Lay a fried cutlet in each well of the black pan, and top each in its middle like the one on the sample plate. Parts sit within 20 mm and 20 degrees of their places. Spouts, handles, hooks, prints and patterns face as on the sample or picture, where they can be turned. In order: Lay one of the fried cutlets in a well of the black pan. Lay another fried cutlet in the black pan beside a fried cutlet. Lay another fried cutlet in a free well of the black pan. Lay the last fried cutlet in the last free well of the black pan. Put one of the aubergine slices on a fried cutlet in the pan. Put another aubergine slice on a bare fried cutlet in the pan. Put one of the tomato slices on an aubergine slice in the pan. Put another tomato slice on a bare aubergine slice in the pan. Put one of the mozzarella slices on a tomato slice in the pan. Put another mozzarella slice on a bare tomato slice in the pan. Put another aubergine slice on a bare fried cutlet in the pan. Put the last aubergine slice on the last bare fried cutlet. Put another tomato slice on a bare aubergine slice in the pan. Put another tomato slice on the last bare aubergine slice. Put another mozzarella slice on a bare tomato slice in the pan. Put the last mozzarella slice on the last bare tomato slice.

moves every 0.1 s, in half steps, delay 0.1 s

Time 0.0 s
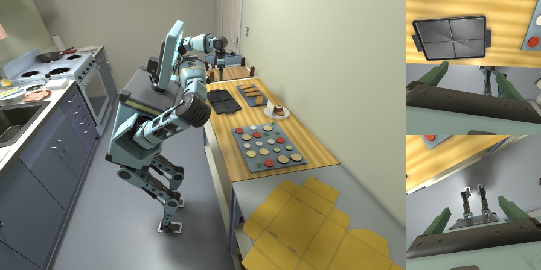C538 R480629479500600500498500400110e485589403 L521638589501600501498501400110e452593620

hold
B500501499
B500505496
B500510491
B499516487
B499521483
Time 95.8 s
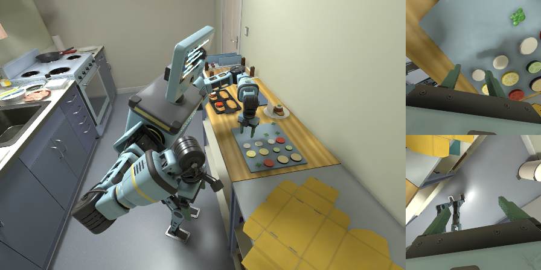C538 R485642347500600500465500406110e418622330 L554688481500600500579500439057e549625556

L496536469
L499528488
L501516498
hold
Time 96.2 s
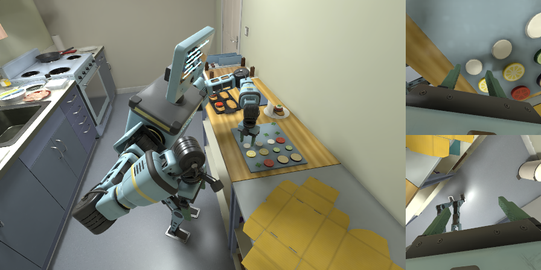C538 R485642347500600500465500406110e418623330 L553695475500600500579500439057e551627551

hold
hold
L503516499500500500492
L503530499
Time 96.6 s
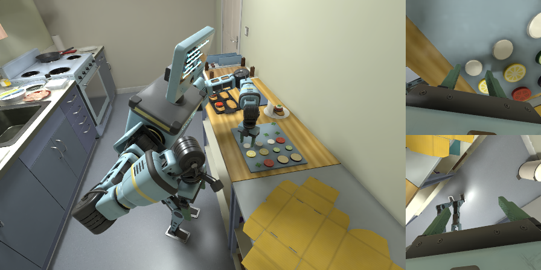C538 R485642347500600500465500406110e418623330 L553697475500600500579500439051e551627551

L503526499
L500512500
hold
L500502500
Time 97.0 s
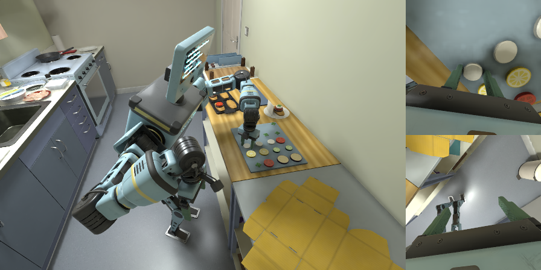C538 R485642347500600500465500406110e418623330 L553700475500600500579500439049e552629550

hold
L500502500
L500502500500500500492
L500500500
L500498500
hold
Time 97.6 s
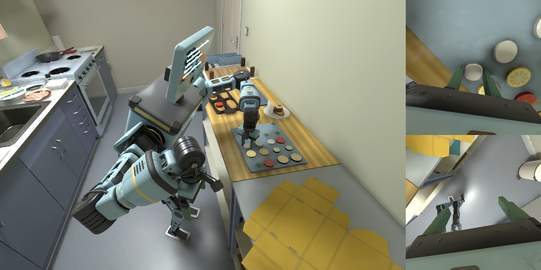C538 R485642347500600500465500406110e418623330 L553700475501600500579500439042e552629550

L500498500
L500498500
hold
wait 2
L501478503e498498504
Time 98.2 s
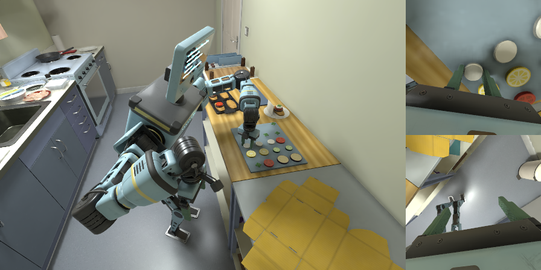C538 R485642347500600500465500406110e418623330 L553700475500600500579500439042e552629550

L503454511
L511448542
L519454576
L523470598e461498590
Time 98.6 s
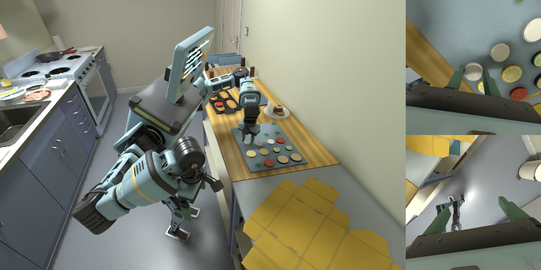C538 R485642346500600500465500406110e418623330 L555691481501600500579499439042e548625560

L521484606e453512597
L514494610e446516593
L511498612e439520590
L504498611
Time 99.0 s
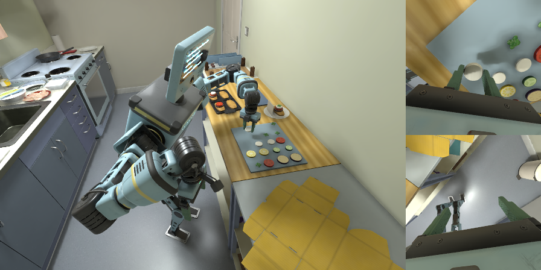C538 R485642347500600500465500406110e418622330 L559688505500600500579500439042e536628581

L497500612
L491500611
L485500610
L477500608
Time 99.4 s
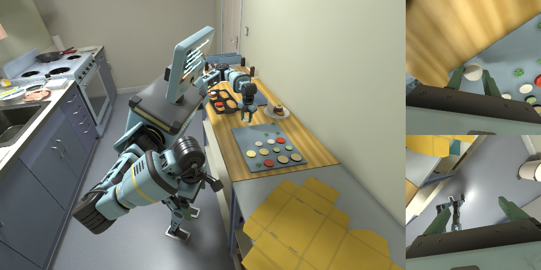C538 R485642347500600500465500406110e418622330 L558688529500600500579500439042e517634599

L470500607
L462500605
L457500602e393540538
L450500598e393538527
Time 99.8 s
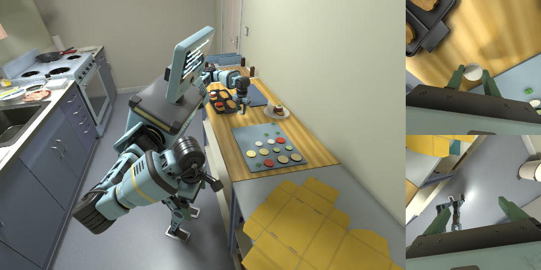C538 R485642347500600500465500406110e418622330 L552688550500600499579500439042e501641607

L445500595e393536518
L440500592e388536511
L434500590e388530502
L431500583e387514494
